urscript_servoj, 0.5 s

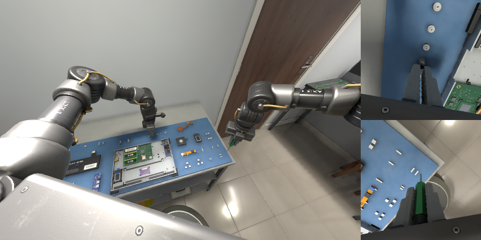R joints 98 21 -110 103 -71 3 0, 505 -160 168, 0 0 -100, -15 -99 0, 16. L joints 89 30 -125 85 -59 2 -96, 538 316 45, -4 6 -100, -87 -49 0, 5. Torso joints 801. Base. Head 14 48. Camera 127 19 696, 65 16 -74, 24 -97 0
servoj([1.7066, 0.3747, -1.9224, 1.7969, -1.2472, 0.0585, -0.0085]) # right
rq_move(219) # right
servoj([1.5558, 0.5319, -2.1846, 1.4770, -1.0245, 0.0352, -1.6732]) # left
rq_move(244) # left
set_torso([0.801])
set_base([0.000, 0.000, 0.0000])
set_head([0.2431, 0.8364])

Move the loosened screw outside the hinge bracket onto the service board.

rq_move(255) # right
servoj([1.5441, 0.5294, -2.1866, 1.4679, -1.0162, 0.0309, -1.6775]) # left
rq_move(241) # left
set_base([0.000, 0.000, -0.0002])
set_head([0.2411, 0.8365])
